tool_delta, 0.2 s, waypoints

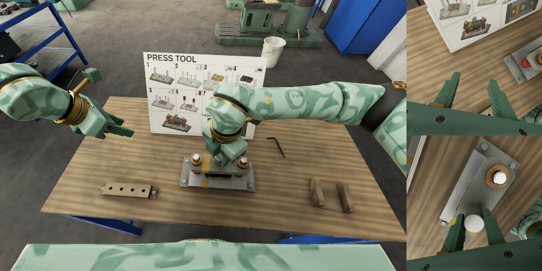R 50 424 227, 0 100 0, 63 0 -78, 29. L -225 360 290, 36 87 35, 70 0 -72, 47. Base. Head 0 54. Camera 550, 0 81 59, 100 0 0

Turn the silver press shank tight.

R499500501500500558471 L500500500 B500500500
